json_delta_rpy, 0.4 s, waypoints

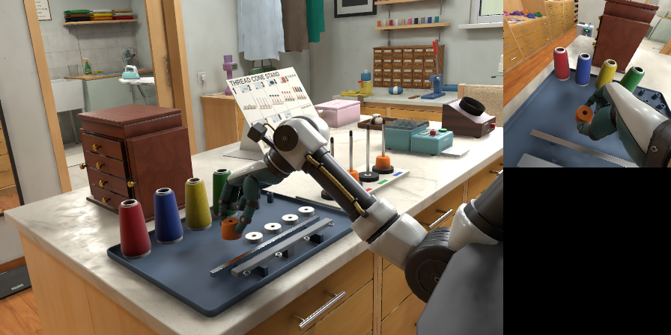R 574 -146 64, 11 46 -88, 97 -23 0, 19, tips 15 23 124, 16 71 125, 6 44 68, -10 40 61, -21 40 55. Base. Camera 65 473 416, 56 -77 -29, -82 -57 -7

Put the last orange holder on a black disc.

{"arm": {"position": {"x": -12.8, "y": -71.4, "z": 48.3}, "rotation": {"roll": 0.1, "pitch": 0.0, "yaw": -9.9}, "grip": 0.05, "thumb": {"thumb_x": 1.4, "thumb_y": 14.4, "thumb_z": -3.8}, "index": {"index_x": 1.8, "index_y": -15.4, "index_z": -3.8}, "middle": {"middle_x": 0.0, "middle_y": 0.0, "middle_z": -4.8}, "ring": {"ring_x": -0.9, "ring_y": 1.0, "ring_z": -3.5}, "little": {"little_x": -0.1, "little_y": 1.1, "little_z": -2.9}}, "base": {"forward": 0.0, "left": 0.1, "turn_left": 0.0}}
